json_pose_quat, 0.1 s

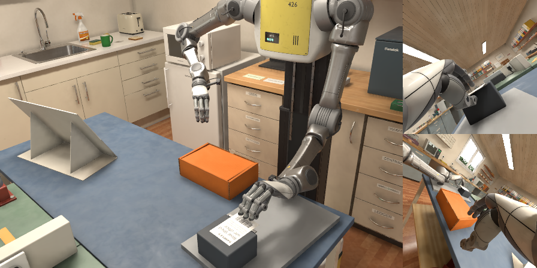R 377 -202 980, 29 28 -91, 66 63 40, 66, tips 12 9 134, 25 92 135, 6 92 135, -12 93 131. L 717 269 938, 84 -9 -53, -53 5 -85, 23, tips 15 -31 134, 24 -70 135, 7 -70 135, -11 -70 132. Base. Camera 1350 741 1592, -63 -63 -45, -68 73 -6
{"right": {"position": [0.377, -0.202, 0.980], "rotation": [0.082, 0.386, 0.899, 0.190], "gripper": 0.066, "thumb": [0.012, 0.009, 0.134], "index": [0.025, 0.092, 0.135], "middle": [0.006, 0.092, 0.135], "ring": [-0.012, 0.093, 0.131]}, "left": {"position": [0.717, 0.269, 0.938], "rotation": [0.324, -0.586, 0.649, -0.361], "gripper": 0.023, "thumb": [0.015, -0.031, 0.134], "index": [0.024, -0.070, 0.135], "middle": [0.007, -0.070, 0.135], "ring": [-0.011, -0.070, 0.132]}, "base": [0.000, 0.000, 0.000]}

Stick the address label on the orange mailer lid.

{"right": {"thumb": [0.011, 0.009, 0.133], "ring": [-0.012, 0.094, 0.131]}, "left": {"position": [0.723, 0.268, 0.939], "rotation": [0.325, -0.586, 0.649, -0.360], "gripper": 0.018, "thumb": [0.016, -0.033, 0.134], "index": [0.024, -0.067, 0.136], "middle": [0.007, -0.066, 0.136], "ring": [-0.011, -0.065, 0.132]}}
